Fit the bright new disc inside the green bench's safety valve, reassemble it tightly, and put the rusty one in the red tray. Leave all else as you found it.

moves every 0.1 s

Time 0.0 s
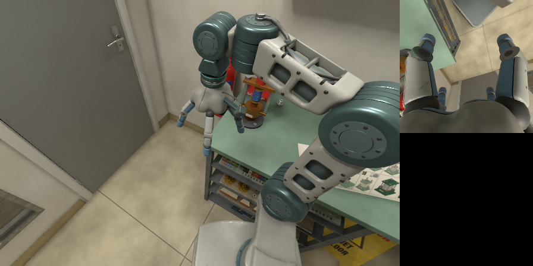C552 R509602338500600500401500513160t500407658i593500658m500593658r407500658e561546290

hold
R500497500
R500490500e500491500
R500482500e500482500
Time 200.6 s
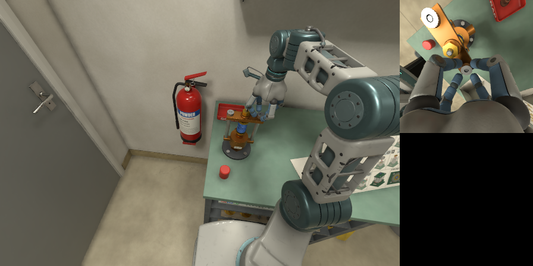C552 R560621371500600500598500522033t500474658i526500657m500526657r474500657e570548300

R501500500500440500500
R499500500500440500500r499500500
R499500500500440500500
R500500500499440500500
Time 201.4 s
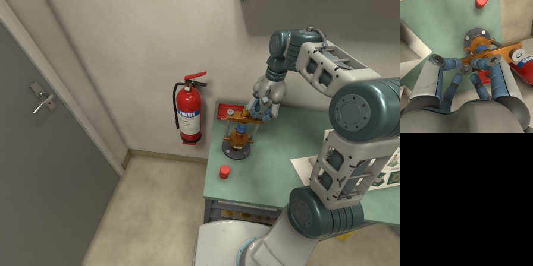C552 R560621371500600500468500595034t500474657i526500657m500526657r473500657e572549300

R500500500500440500500
R500500500500440500500
R500499500500440500500
R500500500500440500500
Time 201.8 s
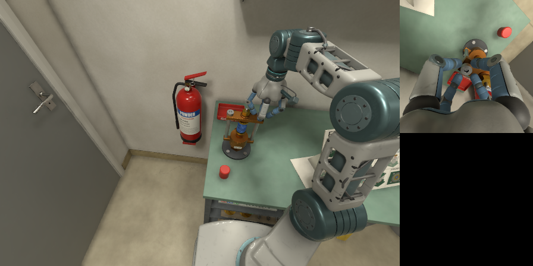C552 R560621371500600500403500524034t500474657i526500657m500526657r473500657e573550300

R500500500500440500500e504504500
R500500500500441500500t500504500i496500500m500495500r505500500
R500503500500446500500
R500505500500454500500t500504500i496500500m500495500
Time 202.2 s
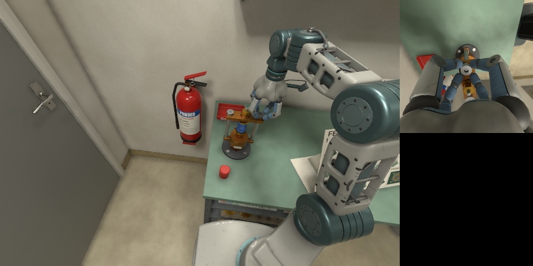C552 R560621371500600500419500442028t500477657i524500657m500523657r476500657e574551301

R500504500500472500500t500504500i496500500m500495500r505500500
Rt500502500i496500500m500498500r505500500
Rt500501500i499500500r501500500
Rt500505498i493500497m500491496r508500496
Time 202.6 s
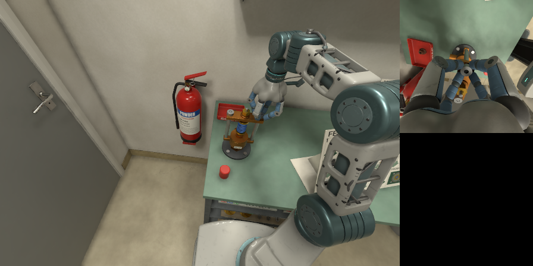C552 R560622371500600500435500424024t500478658i522500658m500522658r479500658e574551301

R500500500500503500500t500510495i484500492m500483492r516500492
R500500500500519500500t500514493i479500489m500478488r521500488
R500500500500537500500
R500500500500550500500r520500489
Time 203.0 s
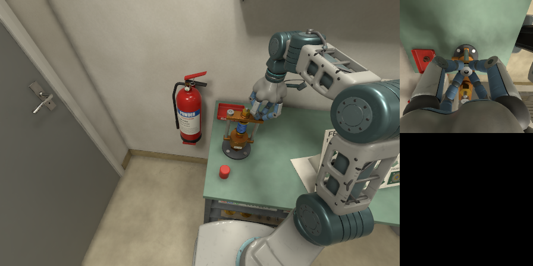C552 R560622371500600500417500444021t500480657i520500657m500520657r480500657e574551300

R500500500500557500500m500480489
R500500500500560500500
R500500500500560500500e500500500
R500500500500560500500
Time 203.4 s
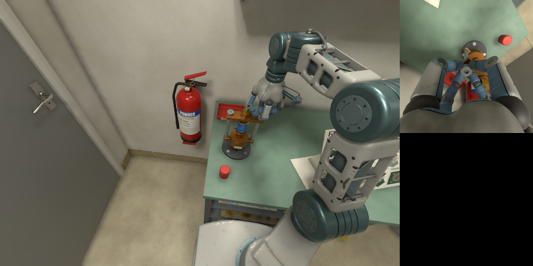C552 R560622371500600500401500517021t500480657i520500657m500520657r480500657e573550300

R500500500500560500500
R500500500500561500500
R500500500500561500500
R500500500500560500500
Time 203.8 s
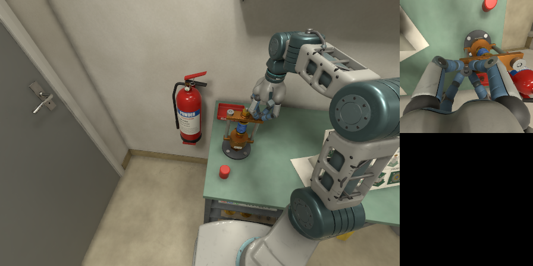C552 R560622371500600500462500592021t500480657i520500657m500520657r480500657e572549300

R500500500500560500500e500499501
R500500500500560500500
R500500500500560500500
R500500500500560500500
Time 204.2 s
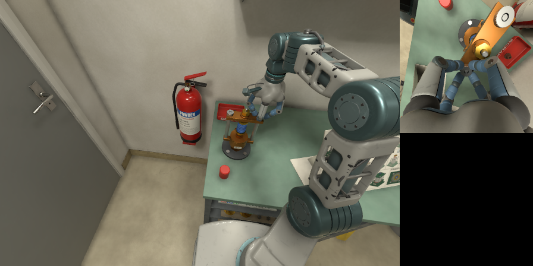C552 R560623371500600500548500588021t500480657i520500657m500520657r480500657e572549300

R500500500500560500500
R500500500500560500500
R500500500500560500500
R500500500500560500500
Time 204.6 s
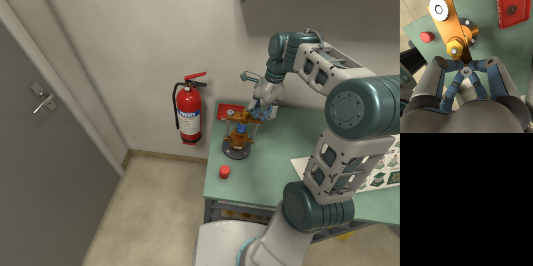C552 R560623371500600500598500518021t500480657i520500657m500520657r480500657e570548300

R500500500501560500500e499500498
R500500500500560500500
R500499500500560500500
R500500500500555500500
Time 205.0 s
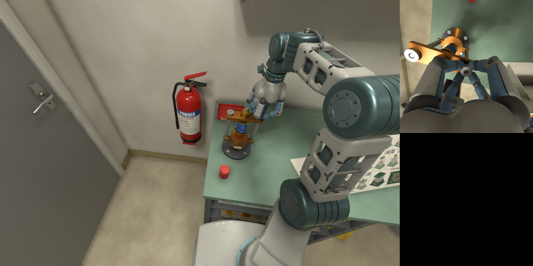C552 R560622371500600500575500434021t500480657i520500657m500520657r480500657e568548300

R500499500500546500500t500509495i485500492m500485492r515500492
R500499500500527500500t500503499i495500498m500495498r505500498
R500498500500506500500t500499500i501500500m500501500r499500500
R500496500500482500500t500497500i503500500m500503500r497500500
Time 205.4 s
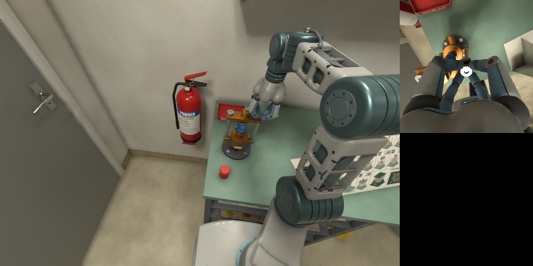C552 R560622371500600500542500409023t500479657i521500657m500521657r479500657e567548300

R500494500500463500500t500496500i504500500m500504500r496500500
R500496500500450500500
R500499500500443500500m500503500
R500500500500440500500t500499500i502500500r498500500
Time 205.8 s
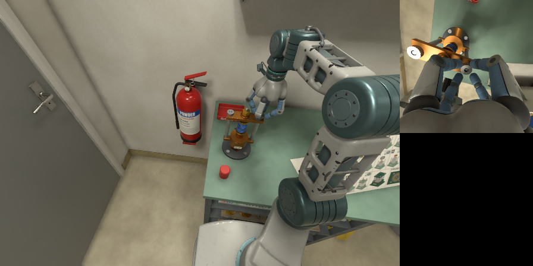C552 R560621371500600500590500456031t500475657i525500657m500525657r475500657e568548300

R500500500500440500500t500499500e508502500
R500500499500440500500m500501500
R501500499500440500500
R500500500500440500500
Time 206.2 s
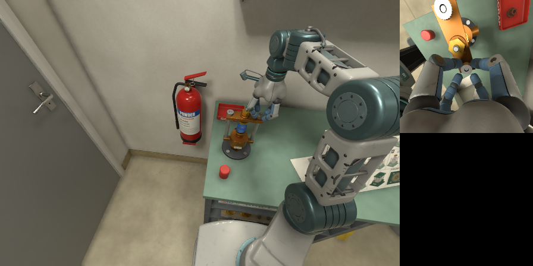C552 R560621371500600500591500542033t500474657i526500657m500526657r474500657e571549300

R500500500500440500500
R501500500500440500500
R500500500500440500500
R499500500499440500500
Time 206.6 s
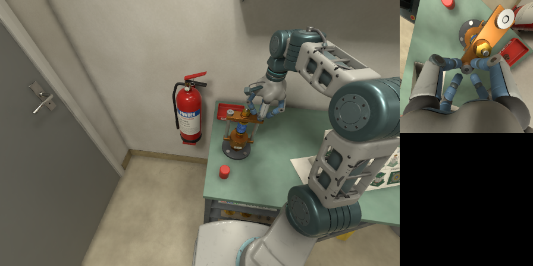C552 R560621371500600500534500594033t500474657i526500657m500526657r474500657e572549300

R500500500499440500500
R500500501500440500500
R500500500500440500500
R500500500500440500500
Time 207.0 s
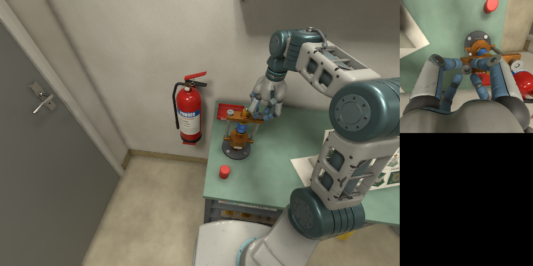C552 R560621371500600500439500579033t500474657i526500657m500526657r474500657e573550300

R500500500500440500500e505504500
R500499500500440500500
R500500499500440500500
R499500500500440500500
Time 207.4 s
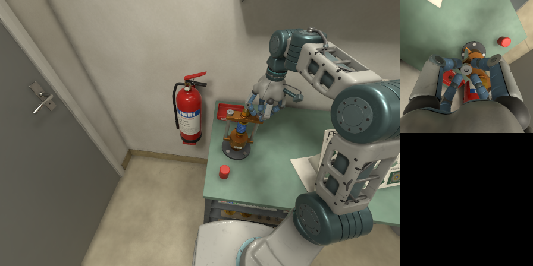C552 R560621371500600500400500502033t500474657i526500657m500526657r474500657e574551300

R500501501500441500500t500504500i495500500m500495500r505500500
R501502500500446500500
R500504500500454500500t500504500m500495500r505500500
R500504500500472500500t500504500i495500500m500495500r505500500
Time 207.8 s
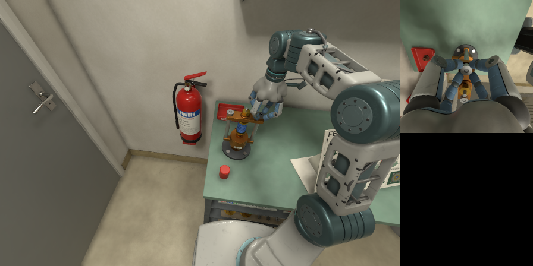C552 R560622371500600500429500430026t500478657i522500657m500522658r478500658e574551301

Rt500499500i499500500m500499500r501500500
Rt500504498i492500496m500492496r508500496
Rt500509495i484500492m500484491r516500491
R500500500500504500500t500515492i477500487m500476486r524500486
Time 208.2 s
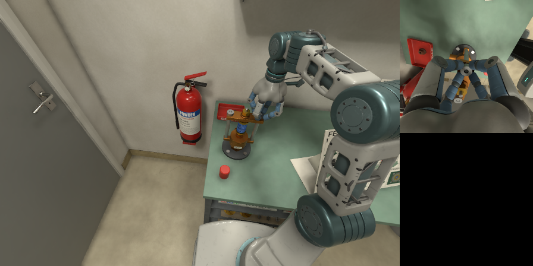C552 R560622371500600500435500424022t500479657i520500657m500520657r479500657e574551301

R500500500500519500500t500521488i468500479m500467479r533500479
R500500500500537500500t500521488i467500478m500467478r534500478
R500499500501550500500i467500478m500467478
R500499500500557500500
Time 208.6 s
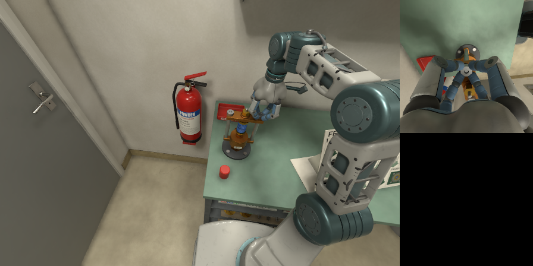C552 R560622371500600500407500462020t500480656i520500656m500519657r481500657e574551300

R500499500500560500500r533500478e500501501
R500499500500560500500
R500499500500560500500
R500499500500560500500
